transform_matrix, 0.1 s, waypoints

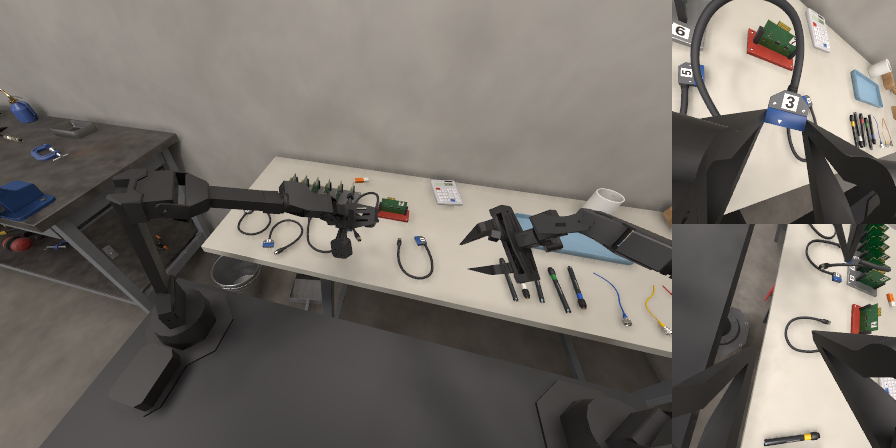R 290 -175 210, 16 57 -81, 83 37 42, 54. L 413 64 139, 58 -48 -66, -23 -87 43, 34. Camera -128 21 659, 69 18 -71, 26 -97 0
right matrix: -0.539 0.827 0.161 0.290 0.736 0.369 0.568 -0.175 0.410 0.425 -0.807 0.210; gripper: 0.054
left matrix: 0.780 -0.232 0.581 0.413 0.094 -0.875 -0.476 0.064 0.619 0.426 -0.660 0.139; gripper: 0.034

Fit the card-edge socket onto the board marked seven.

right matrix: -0.659 0.711 0.243 0.295 0.701 0.465 0.540 -0.160 0.271 0.527 -0.806 0.220
left matrix: 0.748 -0.340 0.570 0.403 0.187 -0.717 -0.672 0.059 0.637 0.609 -0.473 0.170; gripper: 0.024
